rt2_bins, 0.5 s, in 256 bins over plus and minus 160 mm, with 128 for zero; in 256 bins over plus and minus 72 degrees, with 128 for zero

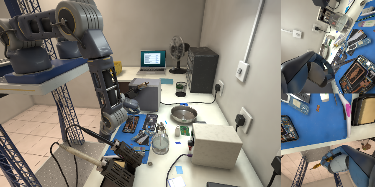R 505 -173 60, -61 71 -36, -10 -51 -85, 0, tips 20 36 102, 20 49 106, 4 41 103, -9 32 50. L 632 -39 83, 9 35 -93, -99 -7 -12, 0, tips 15 -31 91, 16 -42 92, 5 -36 60, -8 -34 54. Camera 813 -630 516, -21 87 -45, 98 20 -6

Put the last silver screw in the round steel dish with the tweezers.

0 128 128 128 128 128 128 255 128 128 128 128 128 128 128 128 128 128 128 128 128 129 128 128 128 128 255 128 128 128 129 128 129 128 129 126 128 127 127
